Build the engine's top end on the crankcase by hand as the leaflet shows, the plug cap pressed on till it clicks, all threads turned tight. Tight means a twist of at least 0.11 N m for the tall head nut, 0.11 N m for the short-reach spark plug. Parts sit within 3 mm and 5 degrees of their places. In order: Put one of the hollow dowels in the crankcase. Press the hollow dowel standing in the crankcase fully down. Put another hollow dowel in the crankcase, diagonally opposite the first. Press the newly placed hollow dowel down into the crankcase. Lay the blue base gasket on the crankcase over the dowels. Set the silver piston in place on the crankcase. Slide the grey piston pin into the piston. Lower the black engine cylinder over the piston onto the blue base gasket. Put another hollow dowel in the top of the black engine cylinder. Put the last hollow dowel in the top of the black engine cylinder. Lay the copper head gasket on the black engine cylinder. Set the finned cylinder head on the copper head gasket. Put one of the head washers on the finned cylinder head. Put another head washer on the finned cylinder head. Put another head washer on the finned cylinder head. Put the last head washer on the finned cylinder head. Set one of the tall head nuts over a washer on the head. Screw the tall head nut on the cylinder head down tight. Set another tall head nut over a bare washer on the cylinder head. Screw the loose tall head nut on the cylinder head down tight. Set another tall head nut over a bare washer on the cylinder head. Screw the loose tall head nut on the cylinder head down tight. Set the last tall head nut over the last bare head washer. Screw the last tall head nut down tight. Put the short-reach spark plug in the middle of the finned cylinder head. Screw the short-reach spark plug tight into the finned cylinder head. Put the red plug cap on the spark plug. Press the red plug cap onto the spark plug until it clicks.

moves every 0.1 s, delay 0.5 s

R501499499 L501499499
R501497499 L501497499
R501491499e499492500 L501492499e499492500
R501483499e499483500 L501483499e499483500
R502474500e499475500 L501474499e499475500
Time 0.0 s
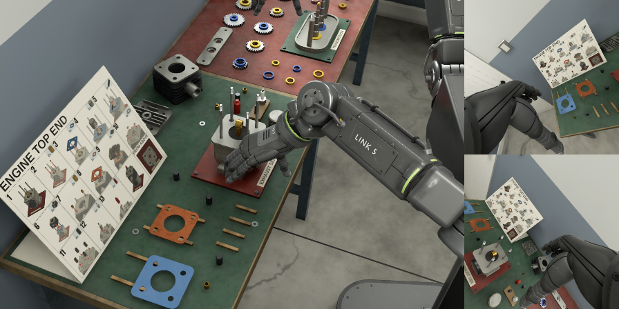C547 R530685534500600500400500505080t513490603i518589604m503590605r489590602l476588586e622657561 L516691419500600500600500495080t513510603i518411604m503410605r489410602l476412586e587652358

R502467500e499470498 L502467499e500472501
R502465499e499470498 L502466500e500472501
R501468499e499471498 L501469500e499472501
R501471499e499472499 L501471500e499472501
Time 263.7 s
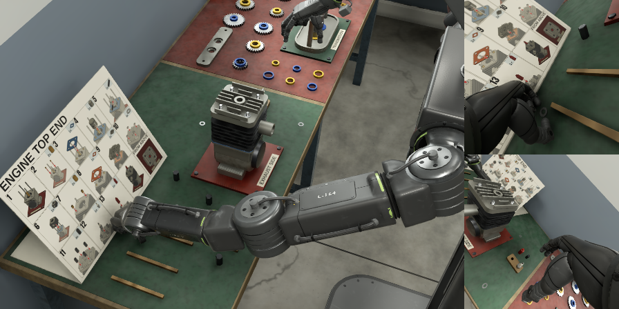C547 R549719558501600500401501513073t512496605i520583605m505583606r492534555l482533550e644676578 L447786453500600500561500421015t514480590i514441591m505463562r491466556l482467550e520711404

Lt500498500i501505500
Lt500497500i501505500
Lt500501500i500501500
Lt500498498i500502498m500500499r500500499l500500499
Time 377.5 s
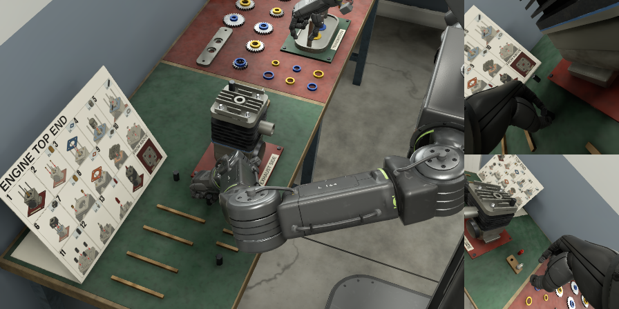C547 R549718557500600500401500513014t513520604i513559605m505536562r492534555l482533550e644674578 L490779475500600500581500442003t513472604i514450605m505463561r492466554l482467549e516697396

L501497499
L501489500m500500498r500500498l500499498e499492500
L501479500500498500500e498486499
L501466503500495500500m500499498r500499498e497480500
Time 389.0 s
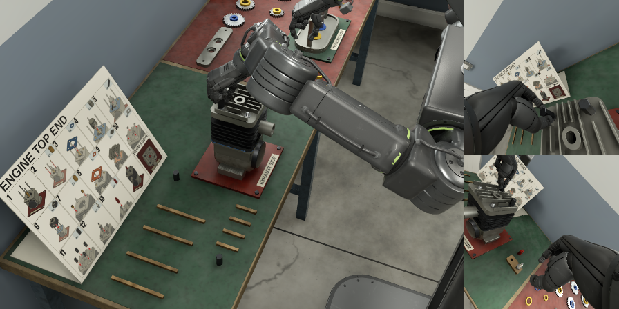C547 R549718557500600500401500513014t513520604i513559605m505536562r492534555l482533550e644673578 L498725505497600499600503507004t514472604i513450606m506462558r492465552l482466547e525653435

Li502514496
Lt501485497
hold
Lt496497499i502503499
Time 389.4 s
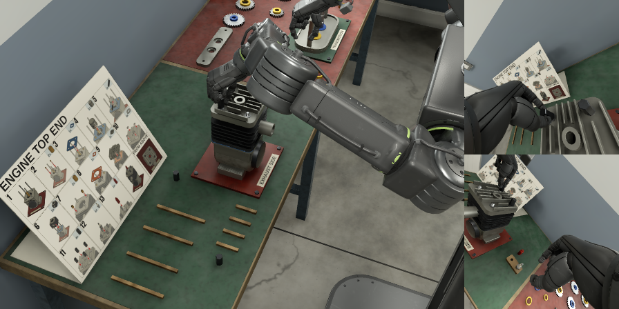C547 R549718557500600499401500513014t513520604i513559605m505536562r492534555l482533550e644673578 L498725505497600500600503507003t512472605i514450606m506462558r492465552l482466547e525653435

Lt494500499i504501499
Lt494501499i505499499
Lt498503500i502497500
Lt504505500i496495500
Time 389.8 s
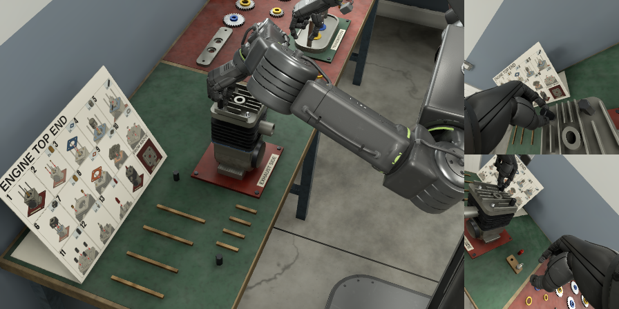C547 R549718557500600499401500513014t513520604i513559605m505536562r492534555l482533550e644673578 L498725505497600500600503507000t508470605i519451607m506462558r492465552l482466547e525653435

Lt510506500i491494500
Lt512505500i490496500
Lt509500500i494500500
Lt504493499i498507499
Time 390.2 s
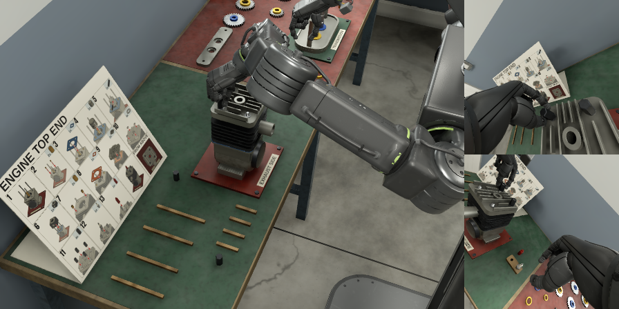C547 R549718557500600500401500513014t513520604i513559605m505536562r492534555l482533550e644673578 L498725505497600499600503507000t502469604i523452606m506462558r492465552l482466547e525653435

Lt501487497i501513497
Lt500485496i501515496
Lt497487497
Li502513496
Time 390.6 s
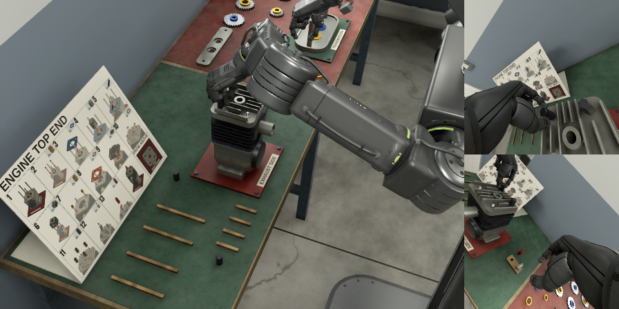C547 R549718557500600499401500513014t513520604i513559605m505536562r492534555l482533550e644673578 L498725505497600499600503507009t511475605i516446606m506462558r492465552l482466547e525653435

Lt498487496i503513496
Lt498486496
Lt499485496i503514495
Li502514495
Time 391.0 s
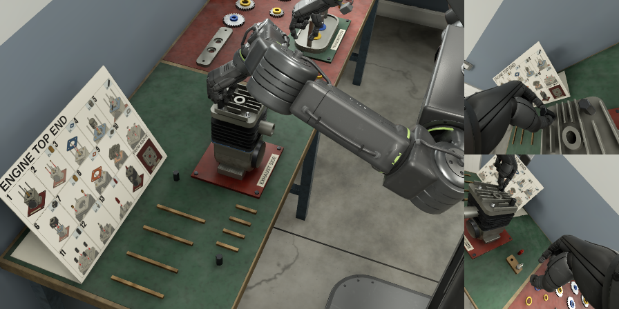C547 R549718557500600500401500513014t513520604i513559605m505536562r492534555l482533550e644673578 L498725505497600499600503507004t514472605i513449606m506462558r492465552l482466547e525653435

Lt501485497i502514496
Lt502485497
hold
Lt496499499i503501499
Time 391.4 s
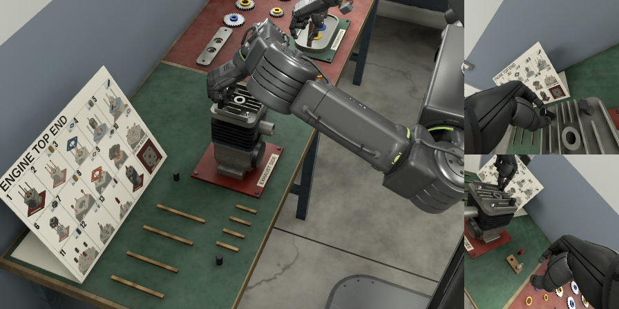C547 R549718557500600499401500513014t513520604i513559605m505536562r492534555l482533550e644673578 L498725505497600499600503507003t511472605i515450606m506462558r492465552l482466547e525653435

Lt494501499i505499499
Lt496502499i504498499
Lt501505500i499496500
Lt508506500i493494500
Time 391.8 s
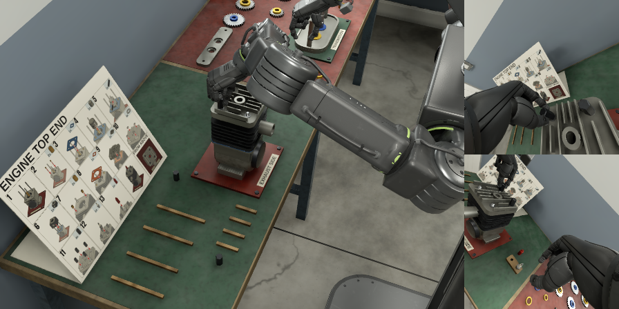C547 R549718557500600499401500513014t513520604i513559605m505536562r492534555l482533550e644673578 L498725505497600500600503507000t507469605i520452607m506462558r492465552l482466547e525653435

L501500499t512506500i489495500
Lt510502500i491498500
Lt506496499i496504499
Lt502489498i500511498
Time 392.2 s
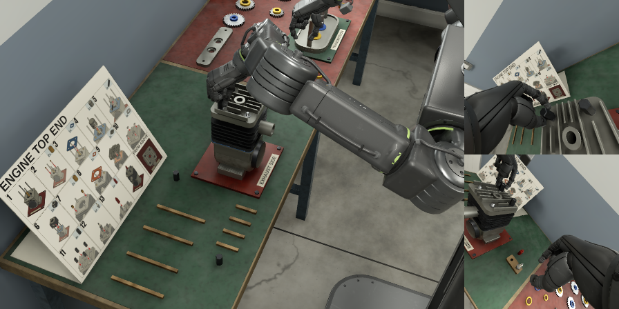C547 R549718557500600500401500513014t513520604i513559605m505536562r492534555l482533550e644673578 L498725505497600499600503507000t502470604i524452606m506462558r492465552l482466547e525653435

Lt500486497i501515497
Lt497487497i502513497
Li502513496
Lt498487496i503513495
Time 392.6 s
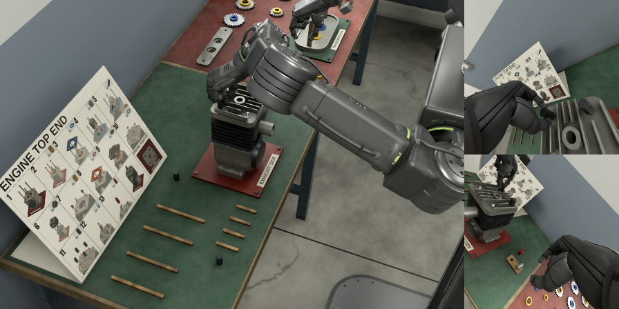C547 R549718557500600500401500513014t513520604i513559605m505536562r492534555l482533550e644673578 L498725505497600499600503507009t513476605i514446606m506462558r492465552l482466547e525653435

Lt499486496
Li503513495
Lt500485497
Lt500485497i502514496
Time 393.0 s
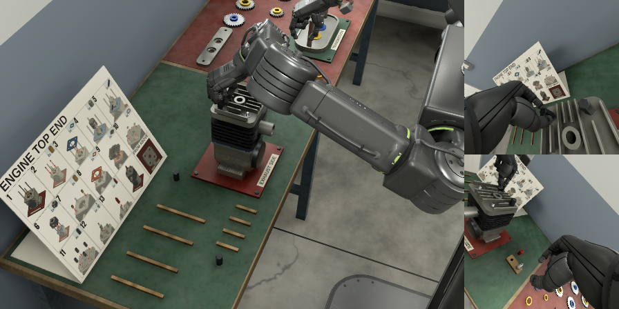C547 R549718557500600500401500513014t513520604i513559605m505536562r492534555l482533550e644673578 L498725505497600500600503507004t514472605i513450606m506462558r492465552l482466547e525653435

Lt501485497
Lt502485497
Lt497498500i502502500
Lt495501499i504499499
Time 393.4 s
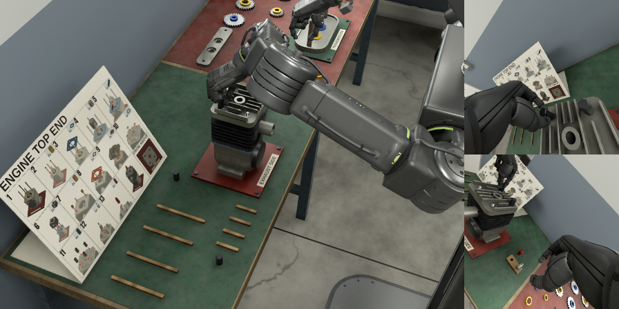C547 R549718557500600499401500513014t513520604i513559605m505536562r492534555l482533550e644673578 L498725505497600500600503507003t510472605i516450606m506462558r492465552l482466547e525653435

Li504499499
Lt499504499i501497499
Lt505506500i495494500
Lt510506500i490494500
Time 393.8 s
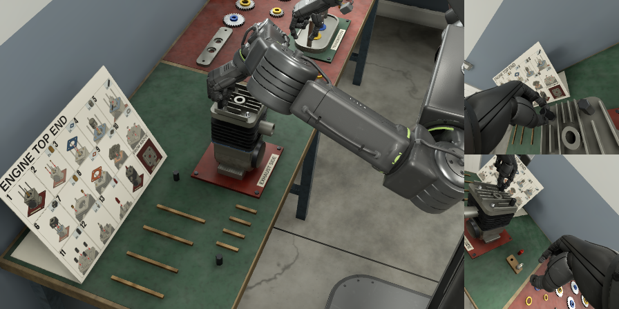C547 R549718557500600499401500513014t513520604i513559605m505536562r492534555l482533550e644673578 L498725505497600500600503507000t506469605i520452606m506462558r492465552l482466547e525653435

Lt512504500i490496500
Lt508499500i494502500
Lt504492499i499508499
Lt501487497i502514497
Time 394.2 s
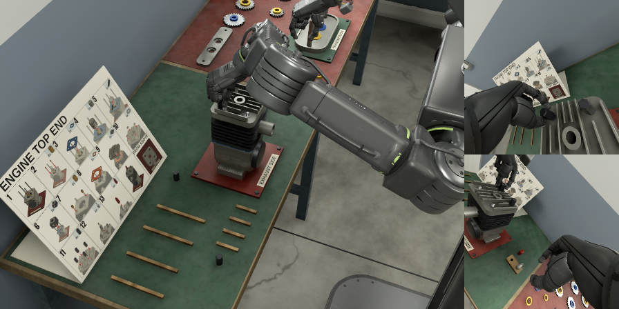C547 R549718557500600500401500513014t513520604i513559605m505536562r492534555l482533550e644673578 L498726505497600499600503507001t502470604i524451605m506462558r492465552l482466547e525653435

Lt497487497i502514497
hold
Lt497487497i502513496
Lt498486496
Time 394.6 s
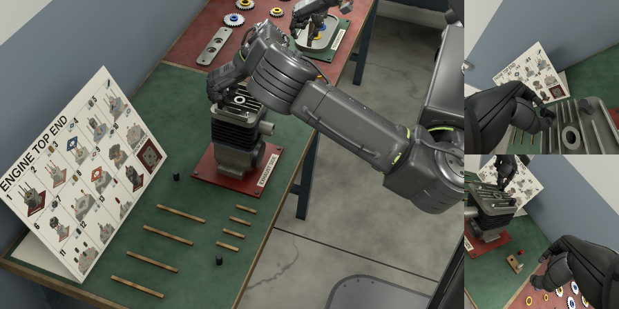C547 R549718557500600499401500513014t513520604i513559605m505536562r492534555l482533550e644673578 L498725505497600499600503507008t514475605i513446606m506462558r492465552l482466547e525653435

Li503513495
Lt500485496
Li502514495
Lt502485497
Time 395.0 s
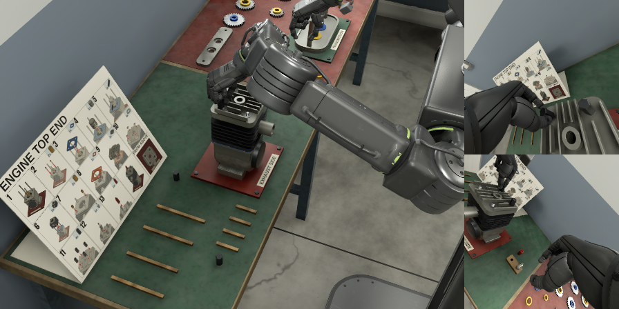C547 R549718557500600499401500513014t513520604i513559605m505536562r492534555l482533550e644673578 L498725505497600500600503507003t513472605i514450606m506462558r492465552l482466547e525653435

hold
Lt497497500i502502500
Lt496499500i504501500
Lt494501499i505499499
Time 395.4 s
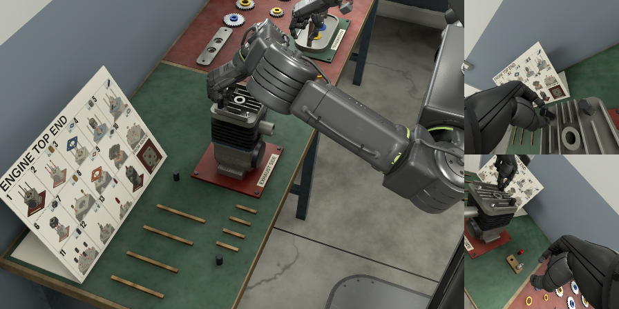C547 R549718557500600499401500513014t513520604i513559605m505536562r492534555l482533550e644673578 L498725505497600500600503507002t510471605i516451606m506462558r492465552l482466547e525653435

Lt497502499i502498499
Lt502505500i497495500
Lt509506500i492494500
Lt512505500i489496500
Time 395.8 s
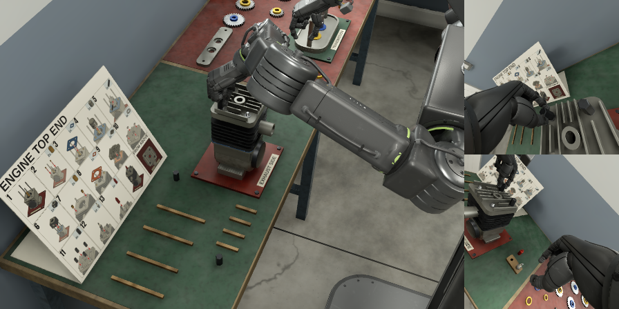C547 R549718557500600499401500513014t513520604i513559605m505536562r492534555l482533550e644673578 L498725505497600499600503507000t506469605i520452606m506462558r492465552l482466547e525653435

Lt510501500i492499500
Lt505495499i497506499
Lt502489498i501512498
Lt500485497i502515497
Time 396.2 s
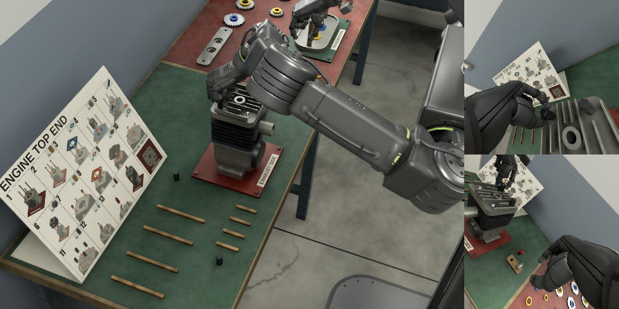C547 R549718557500600500401500513014t513520604i513559605m505536562r492534555l482533550e644673578 L498726505497600499600503507002t502471605i523450606m506462558r492465552l482466547e525653435

Lt497487496
Lt497487496i502513496
Lt498486496i503513495
Lt499486496i503514495
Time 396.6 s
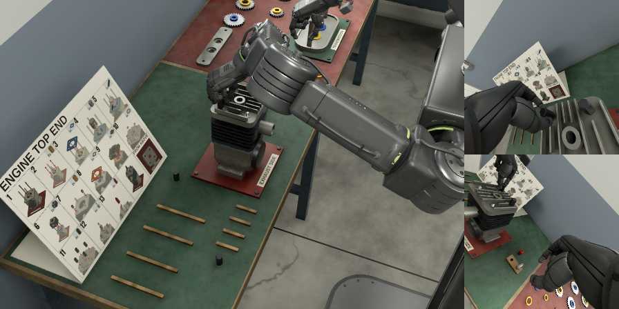C547 R549718557500600499401500513014t513520604i513559605m505536562r492534555l482533550e644673578 L498725505497600499600503507007t514474605i513447606m506462558r492465552l482466547e525653435

Lt500485496i503513495
Lt501485496
Lt501484497i502514496
hold
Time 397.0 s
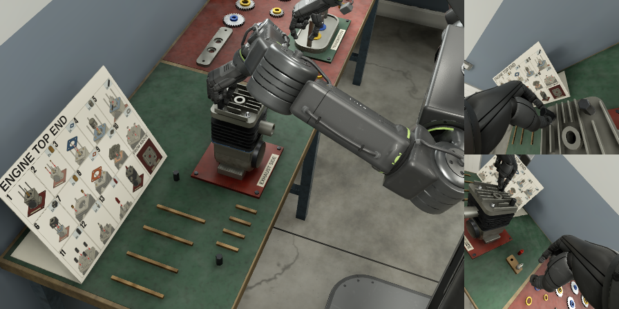C547 R549718557500600499401500513014t513520604i513559605m505536562r492534555l482533550e644673578 L498725505497600500600503507004t512472605i513450606m506462558r492465552l482466547e525653435

hold
Lt497498499i503502499
Lt495501499i505499499
Lt496502499
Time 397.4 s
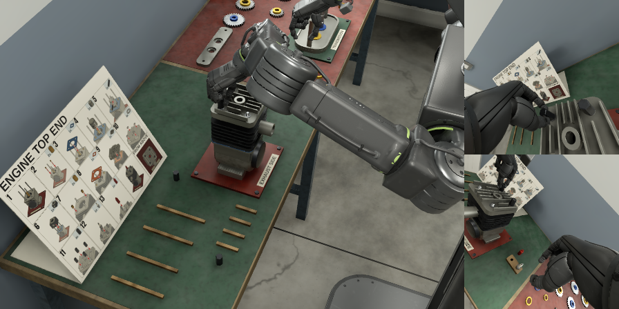C547 R549718557500600500401500513014t513520604i513559605m505536562r492534555l482533550e644673578 L498725505497600500600503507002t509471605i516451606m506462558r492465552l482466547e525653435

Lt500504500i500496500
Lt506506500i493494500
Lt511506500i489494500
Lt511504500i490497500
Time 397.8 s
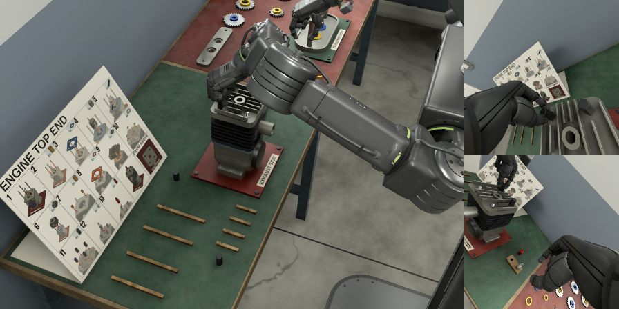C547 R549718557500600499401500513014t513520604i513559605m505536562r492534555l482533550e644673578 L498725505497600500600503507000t505469605i521452607m506462558r492465552l482466547e525653435

Lt507498500i495503500
Lt503491498i500510498
Lt500486497i502515497
Lt497487497i502514497
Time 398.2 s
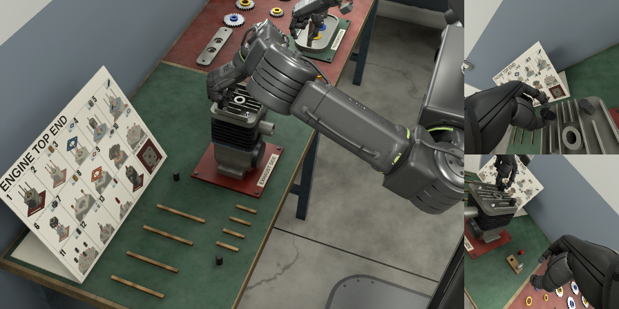C547 R549718557500600500401500513014t513520604i513559605m505536562r492534555l482533550e644673578 L498725505497600499600503507004t504472605i522448606m506462558r492465552l482466547e525653435

Lt497487497i502513496
hold
Lt499486496i503513495
hold
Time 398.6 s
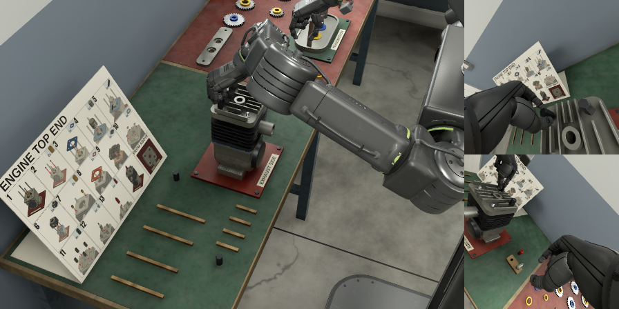C547 R549718557500600499401500513014t513520604i513559605m505536562r492534555l482533550e644673578 L498725505497600499600503507005t514474605i513449606m506462558r492465552l482466547e525653435

Lt499485496i503513495
Li503514495
Lt501485497i502514496
Lt502485497
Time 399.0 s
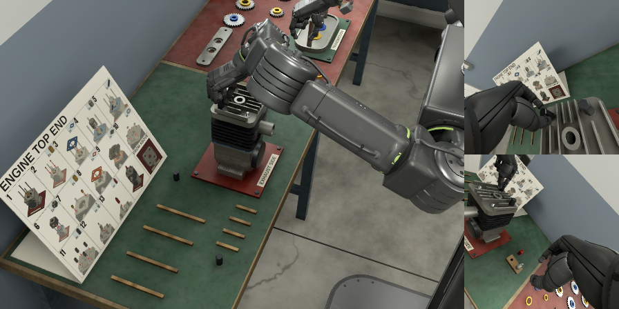C547 R549718557500600499401500513014t513520604i513559605m505536562r492534555l482533550e644673578 L498725505497600499600503507003t512472605i513450606m506462558r492465552l482466547e525653435

Lt497498500i501502500
Lt496500500i504500500
Lt495501499i505499499
Lt499503499i502497499
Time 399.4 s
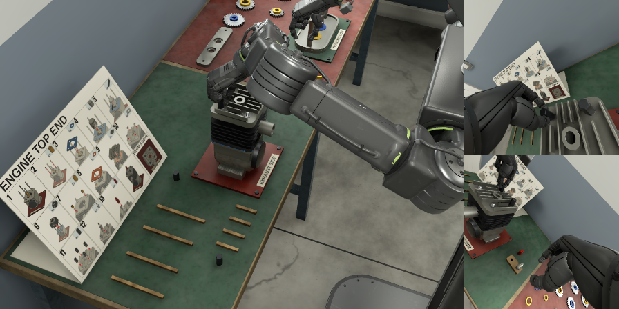C547 R549718557500600499401500513014t513520604i513559605m505536562r492534555l482533550e644673578 L498725505497600499600503507001t508471605i518451606m506462558r492465552l482466547e525653435

Lt504506500i496494500
Lt509507500i490494500
Lt511505500i489496500
Lt508500500i493501500
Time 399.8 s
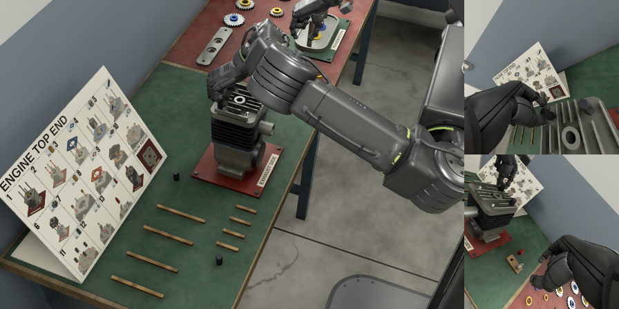C547 R549718557500600499401500513014t513520604i513559605m505536562r492534555l482533550e644673578 L498725505497600499600503507000t504469605i522452607m506462558r492465552l482466547e525653435

Lt504493499i498507499
Lt501487497i501513497
Lt501485496i502514496
Lt498487497
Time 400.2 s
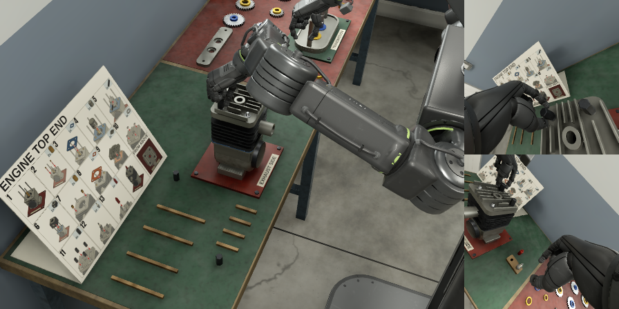C547 R549718557500600500401500513014t513520604i513559605m505536562r492534555l482533550e644673578 L498725505497600499600503507005t505473605i522448606m506462558r492465552l482466547e525653435

Li502513496
Lt498487496
Lt498486496i503513496
Lt499485496i504513495
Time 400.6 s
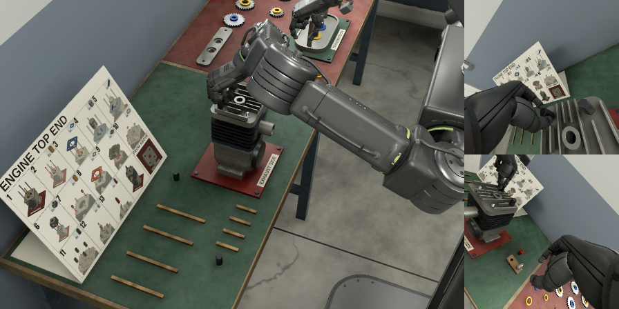C547 R549718557500600500401500513014t513520604i513559605m505536562r492534555l482533550e644673578 L498725505497600499600503507004t514473605i513449606m506462558r492465552l482466547e525653435

hold
Lt501485497i502514496
hold
Lt503486497i499514496
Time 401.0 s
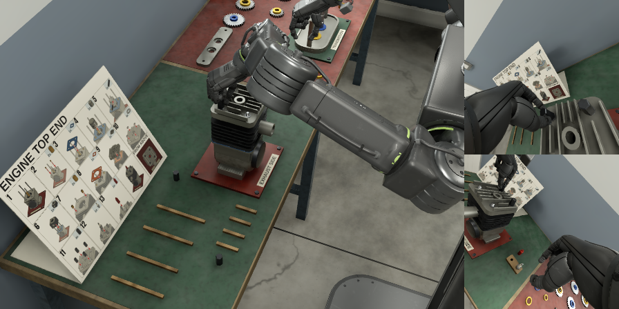C547 R549718557500600499401500513014t513520604i513559605m505536562r492534555l482533550e644673578 L498725505497600499600503507003t512472605i513450606m506462558r492465552l482466547e525653435

L500500498t497499500i503501500
Lt495501499i505499499
Lt496502499i503497499
Lt501505500i499495500
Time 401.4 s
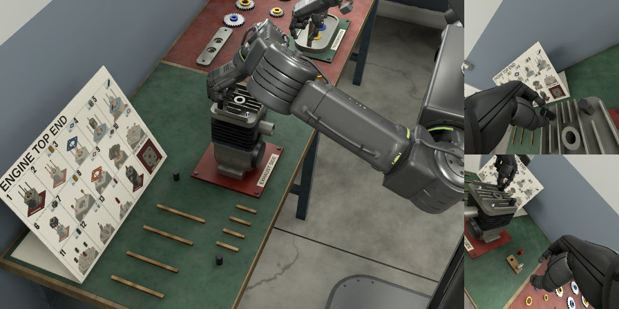C547 R549718557500600499401500513014t513520604i513559605m505536562r492534555l482533550e644673578 L498725505497600500600503507001t507470605i519451606m506462558r492465552l482466547e525653435

Lt508507500i493494500
Lt512506500i489495500
Lt510502500i491498500
Lt506496499i496504499
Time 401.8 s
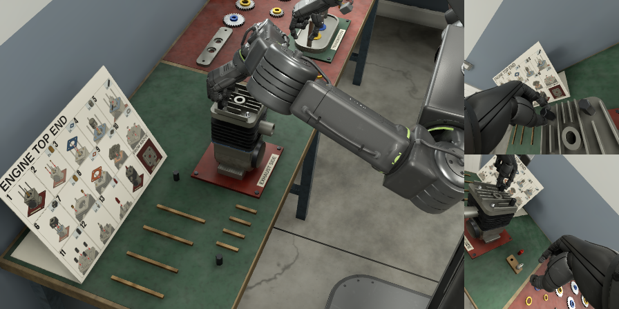C547 R549718557500600499401500513014t513520604i513559605m505536562r492534555l482533550e644673578 L498725505497600499600503507000t503469605i523453606m506462558r492465552l482466547e525653435

Lt502489498i500511498
Lt500486497i502515497
Lt497487497i502513497
hold
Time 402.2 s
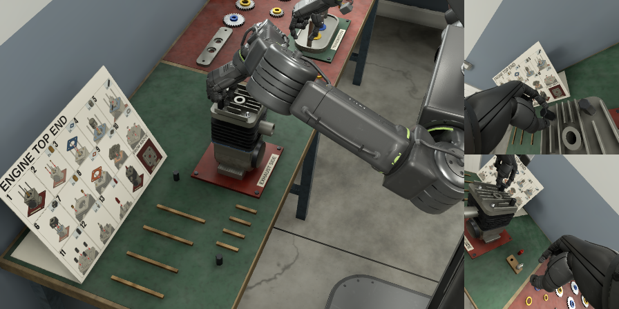C547 R549718557500600500401500513014t513520604i513559605m505536562r492534555l482533550e644673578 L498726505497600499600503507008t509475605i517446606m506462558r492465552l482466547e525653435

Lt497487496i502513495
Lt498486496i502513495
Lt499485496i503513495
hold
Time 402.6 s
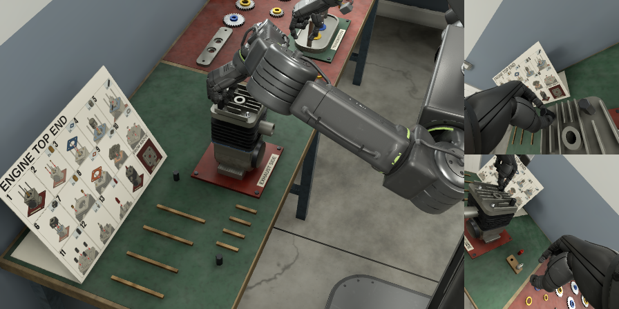C547 R549718557500600500401500513014t513520604i513559605m505536562r492534555l482533550e644673578 L498726505497600499600503507004t515472605i513450606m506462558r492465552l482466547e525653435

Lt501484497i503513496
Li501513496
Li499514496
Lt497498499i502502499
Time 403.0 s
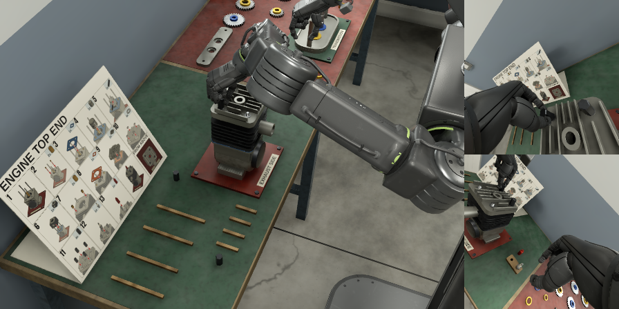C547 R549718557500600499401500513014t513520604i513559605m505536562r492534555l482533550e644673578 L498725505497600500600503507003t511472605i514451606m506462558r492465552l482466547e525653435

Lt495500499i504500499
Lt494501499i504498499
L501500498t499503500i501496500
Lt505506500i495494500
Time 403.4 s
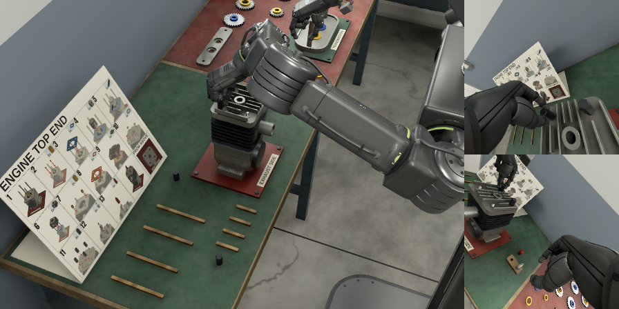C547 R549718557500600500401500513014t513520604i513559605m505536562r492534555l482533550e644673578 L498725505497600499600503507000t507470605i520452606m506462558r492465552l482466547e525653435

Lt511506500i490494500
Lt512504500i490496500
Lt508499500i494502500
Lt503492499i499509499
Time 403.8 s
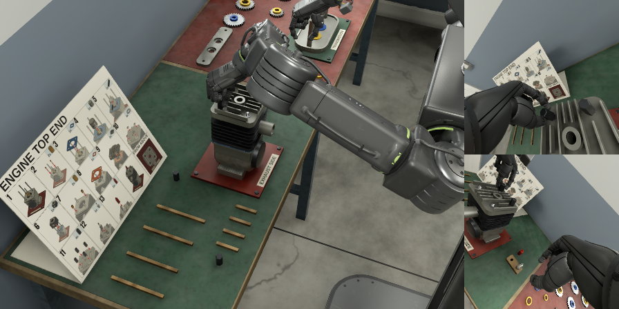C547 R549718557500600500401500513014t513520604i513559605m505536562r492534555l482533550e644673578 L497726505497600499600503507000t502469604i524452606m506462558r492465552l482466547e525653435

Lt500486497i501514497
Lt497486496i502514496
hold
hold
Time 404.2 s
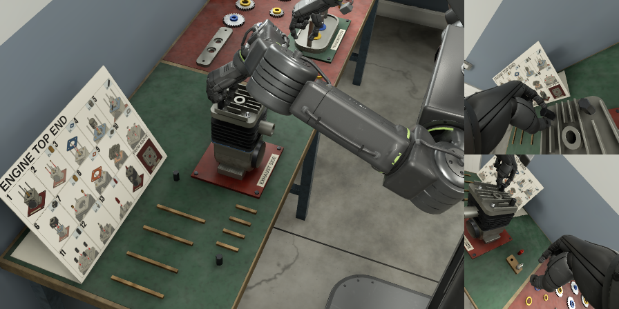C547 R549718557500600500401500513014t513520604i513559605m505536562r492534555l482533550e644673578 L498726505497600499600503507009t512475605i515445606m506462558r492465552l482466547e525653435

Lt499487496i503513496
Lt499486496
Lt500485496
Lt500485497i502514496
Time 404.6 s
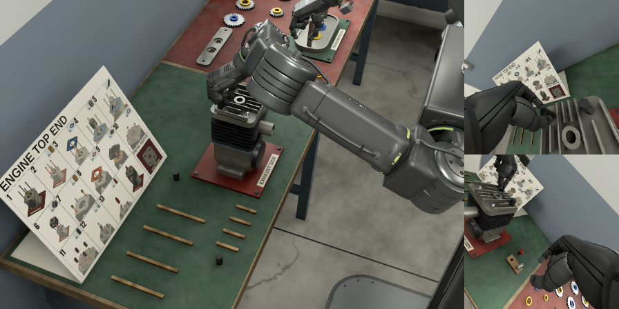C547 R549718557500600500401500513014t513520604i513559605m505536562r492534555l482533550e644673578 L498726505497600499600503507003t514472605i513450606m506462558r492465552l482466547e525653435

Lt501485497
Lt502485497
Lt497497499i502502499
Lt496499499i503500499
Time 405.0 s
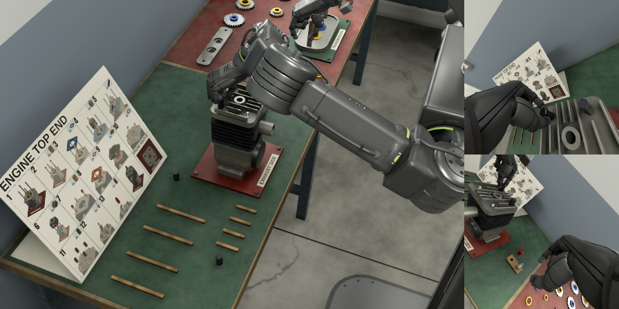C547 R549718557500600499401500513014t513520604i513559605m505536562r492534555l482533550e644673578 L498726505497600499600503507003t511472605i516450606m506462558r492465552l482466547e525653435

Lt494501499i504499499
Lt497502500i502498500
Lt502505500i497495500
Lt509507500i492494500
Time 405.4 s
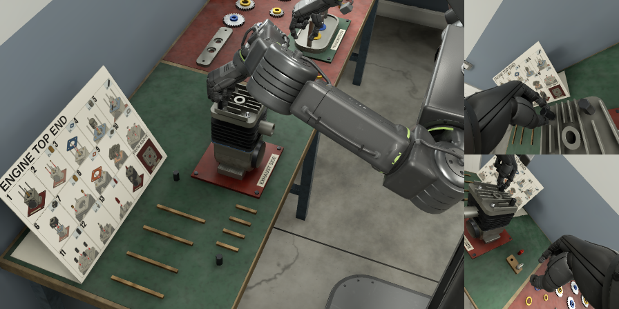C547 R549718557500600500401500513014t513520604i513559605m505536562r492534555l482533550e644673578 L498726505497600500600503507000t507469605i520452607m506462558r492465552l482466547e525653435

Lt512505500i489495500
Lt510502500i493499500
Lt505495499i497506499
Lt502488498i501513498
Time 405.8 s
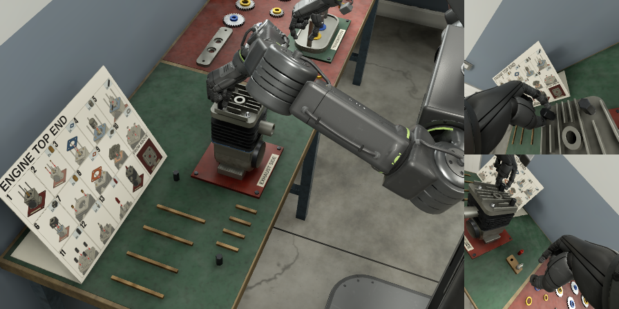C547 R549718557500600500401500513014t513520604i513559605m505536562r492534555l482533550e644673578 L498726504497600499600503507000t501470604i524451606m506462558r492465552l482466547e525653435

Lt500485497i501515497
Lt497487497i502513496
Lt497487496
Li503513495
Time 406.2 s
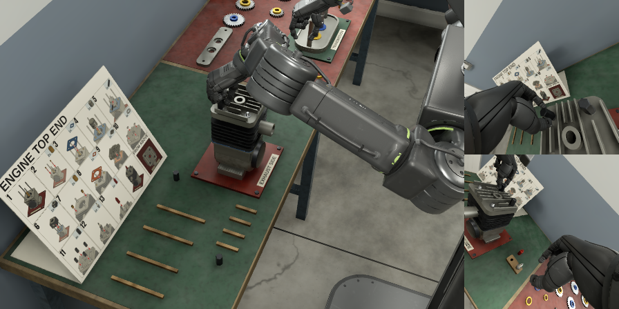C547 R549718557500600499401500513014t513520604i513559605m505536562r492534555l482533550e644673578 L498726505497600499600503507009t513475605i514445606m506462558r492465552l482466547e525653435

Lt499486496
Lt500485496i503513495
hold
Lt501485497i501514496
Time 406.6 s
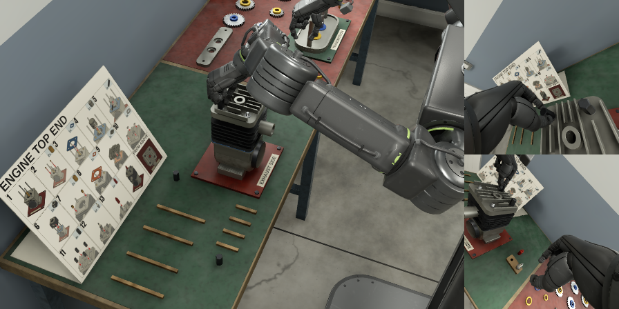C547 R549718557500600500401500513014t513520604i513559605m505536562r492534555l482533550e644673578 L498726505497600500600503507003t514472605i513450606m506462558r492465552l482466547e525653435

Lt502485497
hold
Lt496498499i503502499
Lt494501499i505500499
